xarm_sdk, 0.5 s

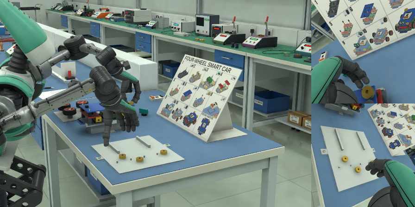R 431 -367 138, 0 0 -100, 50 87 0, 96, tips 15 -21 118, 21 114 119, 4 115 121, -12 116 117, -27 111 98. L 530 114 115, -1 0 -100, -83 -56 1, 28, tips 15 -25 124, 24 -69 125, 6 -69 125, -10 -40 66, -21 -39 60. Base. Camera 335 -1601 583, 17 95 -27, 98 -18 -1
right.set_servo_cartesian([431.2, -367.1, 138.3, -179.8, -0.1, 150.1])
right.set_gripper_position(850)
right.move_thumb(15.0, -20.8, 118.2)
right.move_index(21.4, 114.1, 118.9)
right.move_middle(4.4, 114.8, 120.9)
right.move_ring(-12.4, 115.5, 116.6)
right.move_little(-27.4, 110.7, 97.8)
left.set_servo_cartesian([530.3, 113.5, 114.5, 179.7, 0.0, -56.2])
left.set_gripper_position(251)
left.move_thumb(14.7, -25.2, 124.0)
left.move_index(23.8, -68.5, 125.3)
left.move_middle(6.5, -68.6, 125.3)
left.move_ring(-9.8, -40.1, 66.0)
left.move_little(-21.4, -38.7, 59.7)
base.move(0.0, 0.0, 0.0)

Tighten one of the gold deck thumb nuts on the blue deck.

right.set_servo_cartesian([431.3, -367.6, 137.9, -179.8, -0.2, 150.1])
right.move_thumb(15.5, -20.2, 118.0)
right.move_index(20.7, 114.3, 119.3)
right.move_middle(4.5, 115.0, 120.9)
right.move_ring(-12.3, 115.5, 117.1)
right.move_little(-27.8, 112.8, 96.0)
left.set_servo_cartesian([530.8, 112.4, 113.0, 179.6, 0.2, -56.7])
left.set_gripper_position(142)
left.move_thumb(14.8, -30.5, 124.0)
left.move_index(23.9, -62.1, 124.4)
left.move_middle(6.5, -61.9, 125.4)
left.move_ring(-9.9, -40.2, 66.0)
left.move_little(-21.0, -39.2, 59.4)
base.move(0.0, -0.1, 0.0)
